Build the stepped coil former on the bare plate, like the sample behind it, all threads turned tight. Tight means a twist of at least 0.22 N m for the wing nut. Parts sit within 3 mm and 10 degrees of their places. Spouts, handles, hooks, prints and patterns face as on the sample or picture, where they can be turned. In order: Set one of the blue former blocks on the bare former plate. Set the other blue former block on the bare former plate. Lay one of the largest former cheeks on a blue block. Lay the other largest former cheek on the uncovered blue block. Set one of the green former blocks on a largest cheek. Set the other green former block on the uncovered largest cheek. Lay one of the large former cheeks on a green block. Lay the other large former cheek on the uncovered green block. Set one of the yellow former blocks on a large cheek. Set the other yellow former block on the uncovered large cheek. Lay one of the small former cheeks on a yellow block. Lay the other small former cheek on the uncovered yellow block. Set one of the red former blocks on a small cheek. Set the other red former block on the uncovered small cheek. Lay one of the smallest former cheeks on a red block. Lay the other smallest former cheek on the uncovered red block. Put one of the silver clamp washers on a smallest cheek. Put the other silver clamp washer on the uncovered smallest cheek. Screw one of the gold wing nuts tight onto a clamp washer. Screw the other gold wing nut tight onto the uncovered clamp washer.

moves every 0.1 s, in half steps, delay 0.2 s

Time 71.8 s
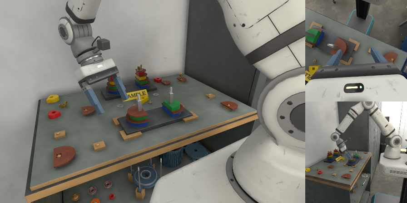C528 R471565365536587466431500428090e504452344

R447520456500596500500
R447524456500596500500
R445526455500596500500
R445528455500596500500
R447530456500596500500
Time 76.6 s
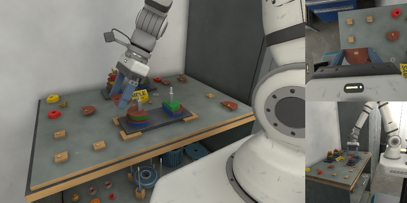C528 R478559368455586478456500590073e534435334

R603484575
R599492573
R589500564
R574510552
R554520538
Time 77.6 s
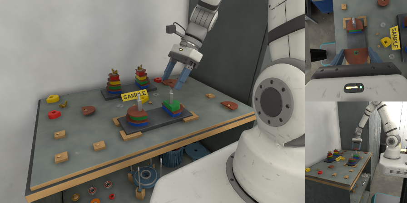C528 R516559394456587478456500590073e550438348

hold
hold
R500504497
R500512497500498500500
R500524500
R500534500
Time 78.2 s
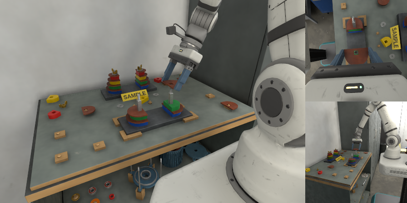C528 R516560394456587478456500590073e549439349

R500544500
R500550500
R500552500
R500550500
R500534500
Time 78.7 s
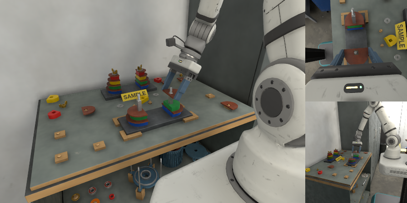C528 R516571394456587478455500589073e548444358

R500518500
hold
hold
hold
R500502500500500500513
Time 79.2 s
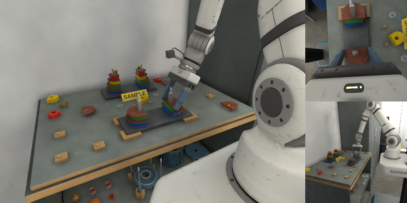C528 R516577394456587478455500589073e548446362

hold
hold
R500498500
R500496500
R500490500
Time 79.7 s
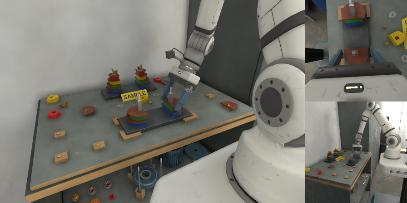C528 R516578394456587477455500589086e548446362

R498478501500502500500
R492448509500510500500
R481424521500524500500
R461430544500546500500
R443454565500568500500
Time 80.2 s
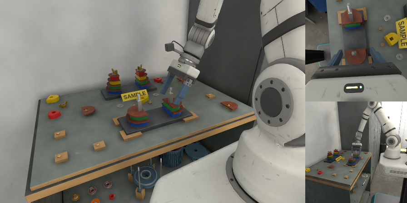C528 R514568396454587481463500593086e548441354

R432492577500580500500
R432520577500584500500
R436542573500578500500
R444554567502570499500
R456558551502556499500
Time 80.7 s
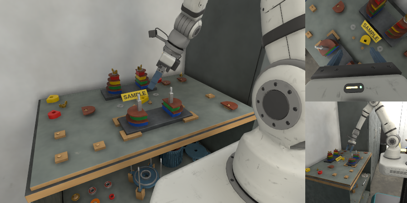C528 R498566415452587514530501595086e541442353

R469554537502542499500
R483542523502524499500
R491528511500512500500
R498514504
R500506500
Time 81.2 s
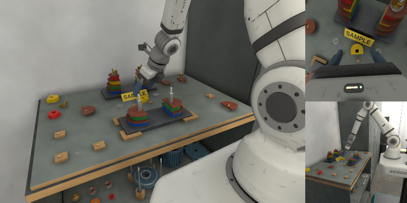C528 R491578424460587529559500581086e533448361

R500502500
hold
hold
R500500500500500500478
hold
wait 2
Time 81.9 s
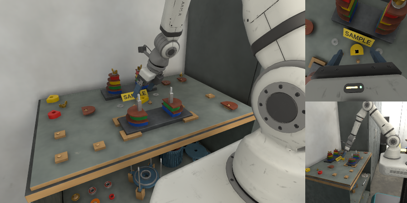C528 R490579424460587529560500580086e532450362

hold
hold
hold
R503506500
R503512500
R503522500
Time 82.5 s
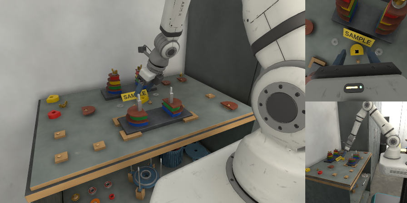C528 R490579424460587529560500580064e532450363

R502528499503500500500
R502530499
R500526500
R500518500
R500510500
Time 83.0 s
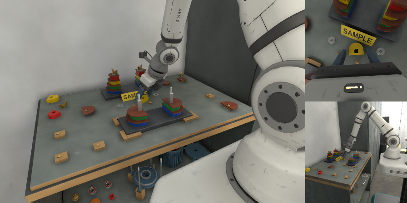C528 R491585424460587530560499580064e530453366

hold
hold
hold
R500500500500500500473
hold
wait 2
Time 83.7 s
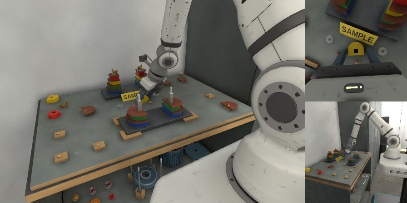C528 R491588424460587530560499580064e529455368

hold
hold
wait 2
R500496497
R500488497
R501472489500492500500
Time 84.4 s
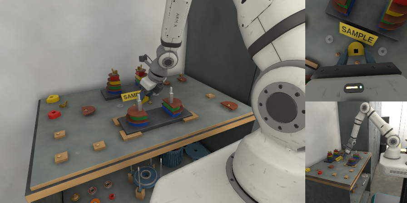C528 R491588424460587530560499580047e529455368

R501450473500480500500
R500430450498464501500
R500416429498448501500
R500414413499436498500
R500418405499430498500
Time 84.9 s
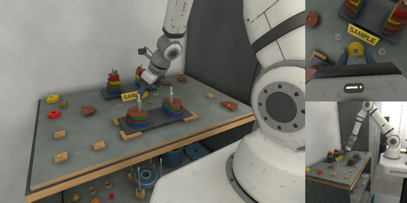C528 R491576417455586522543500590047e535445357

R500428402497428500500
R500438405498428501500
R500452413498434501500
R499472425498444501500
R499494443497458500500
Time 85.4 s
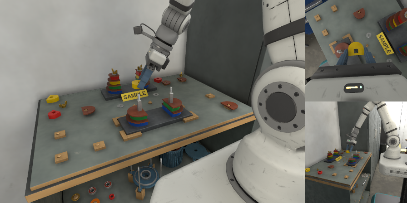C528 R491558394451587495488499599047e541437342

R498512464497472500500
R498518483498486501500
R500514494
hold
R500502500
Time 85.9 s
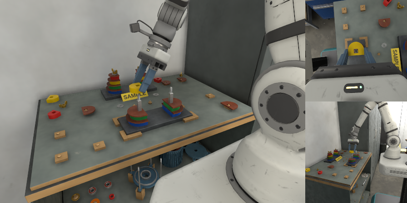C528 R490557381456587478456501590047e540436340

hold
hold
hold
R500504500
R500510500500498500500
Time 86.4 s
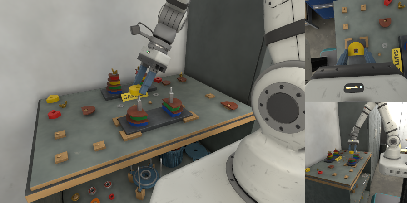C528 R490558381455587478456500590047e540436340

R500522500
R499532498
R499540498
R502546499
R502548499
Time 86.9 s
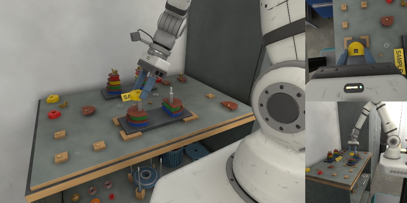C528 R490564381455587477455500589047e538439345

R500552500
R500534500
R500516500
hold
hold
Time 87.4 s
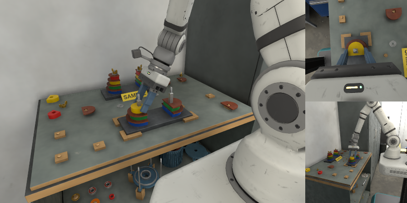C528 R490574381455587477455500589047e534443353

R500502500500500500517
hold
hold
hold
R498500504
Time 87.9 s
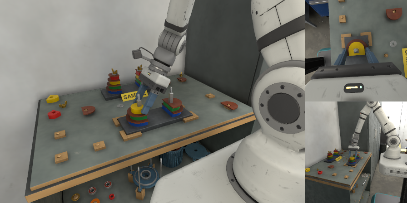C528 R490574381455586477455500589064e534443353

R498492501
R497480503
R490452503
R475426511500502500500
R449420523502506499500
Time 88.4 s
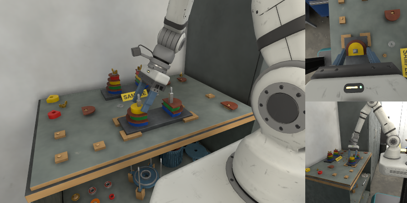C528 R489569382455587477455500589064e535441349

R421430536500508500500
R400454546499510498500
R391478551500510500500
R385498551500510500500
R385510551500512503500
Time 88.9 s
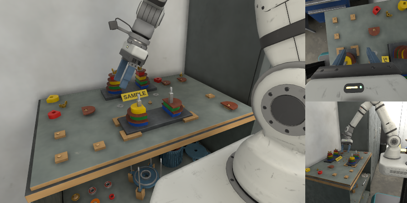C528 R469554392455587481462500592064e530440345

R387522552501512502500
R390528553501510502500
R388534551500510500500
R391538551500512500500
R391542551501512502500
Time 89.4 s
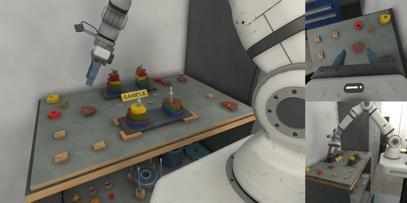C528 R439559406453587485471501596064e513454357

R393544550501510502500
R394548549501510502500
R396552547501510502500
R403552546501510502500
R410548543501510502500
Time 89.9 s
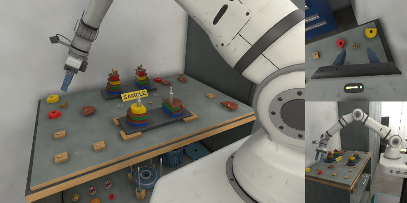C528 R410570419452587489480501598064e495477366

R426542534501508502500
R446534526501506502500
R465526517
R478518511501502502500
R488510508
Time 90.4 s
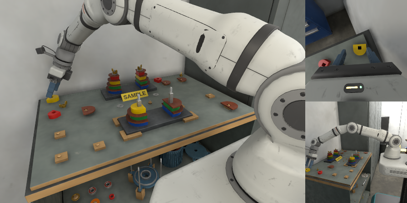C528 R393580427452587493486500599064e485500371

R495504504
hold
hold
hold
R501504504
R501510507
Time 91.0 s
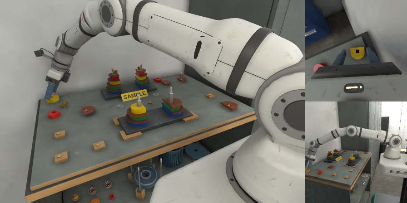C528 R391582428451587493486500599064e484504371

R501520507498502501500
R500526503
R500522500500500500500
R500512500
hold
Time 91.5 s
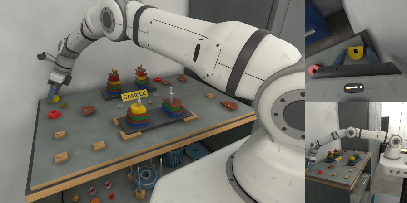C528 R391587430451587493487500599064e484508372

hold
hold
R502500499500500500473
hold
hold
hold
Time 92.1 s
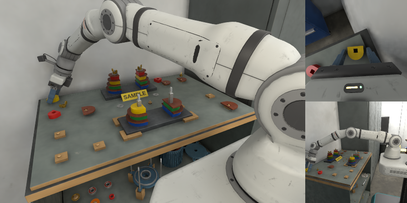C528 R391587430451587493487500599064e484508372

hold
hold
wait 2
R502494499
R506488498
R523476493500498500500
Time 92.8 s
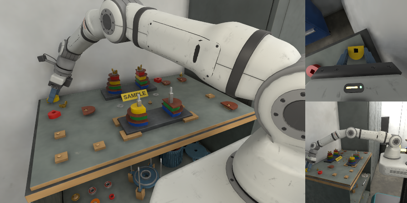C528 R391587430451587493487500599047e484507372

R551464488500496500500
R581454481500494500500
R606448473500492500500
R620450468500490500500
R626452466499490498500
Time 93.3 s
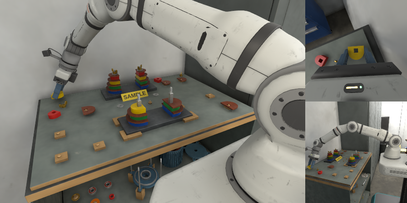C528 R404579426451587492484500599047e492485370

R626458466499490498500
R627460467499490498500
R627462467499490498500
R629462466499490498500
R629464466499490498500
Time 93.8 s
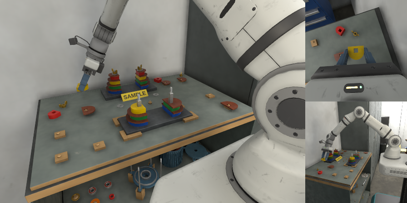C528 R437568417451586488475499597047e512460364

R629466466499490498500
R630468467499490498500
R630470467499490498500
R630474467499488498500
R630476467499488498500
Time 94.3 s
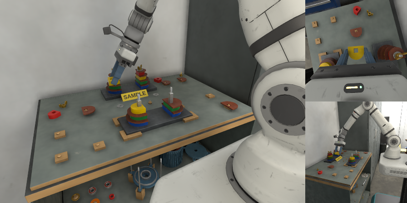C528 R471559407453587484467500595047e531445355

R629480469500490500500
R621486470500490500500
R608494473499492498500
R591502477499492498500
R568510484
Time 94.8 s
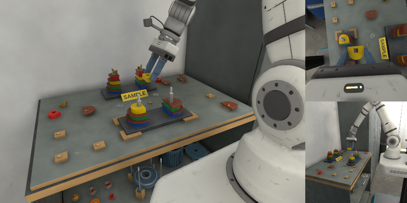C528 R504554398454586480459499591047e547438346

R545516491499496498500
R523516496
R510512499
hold
hold
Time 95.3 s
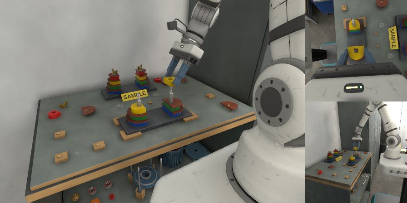C528 R517557395455587478456500590047e550437346

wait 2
R500504500
R502512499500498500500
R502522499
R502532499
R502542499
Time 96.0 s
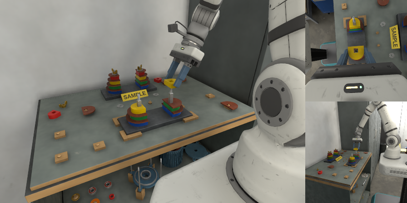C528 R518559394456587477455501589047e550439349

R500548500
R500550500
R502548499
R502534499
R500518500
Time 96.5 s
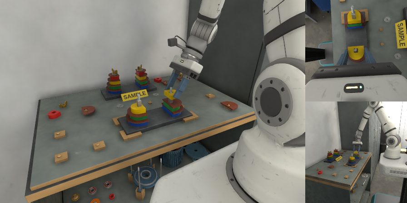C528 R518571394456587477455501589047e549444358

hold
hold
R500502500500500500531
hold
R500500500
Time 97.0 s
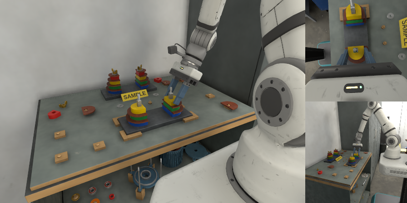C528 R518574394455587477455500589047e549445360

R498498501
R500492503
R503482503500494500500
R517468504500472500500
R533462508500448500500
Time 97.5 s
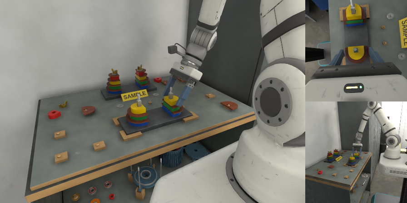C528 R518573395456587477455500589078e549444359

R547472512500426500500
R556486513500414500500
R560496515500408500500
R560502515500406500500
R559508513500406500500
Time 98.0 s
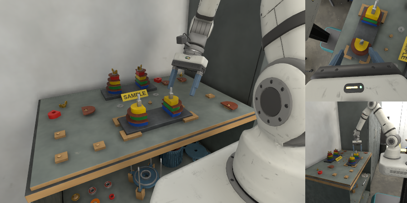C528 R529567397476587457413500549078e549447363

R559510513500408500500
R560512515500408500500
R560514515500408500500
R559518513500408500500
R559520513500406500500
